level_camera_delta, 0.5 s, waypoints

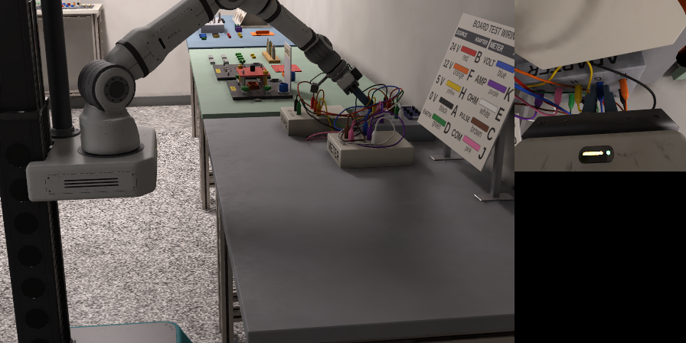R 328 518 2167, 68 73 -3, 4 0 100, 11. Base. Camera 590, 0 32 95, 100 1 0

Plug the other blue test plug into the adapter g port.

R500500500500500500515 B500500500
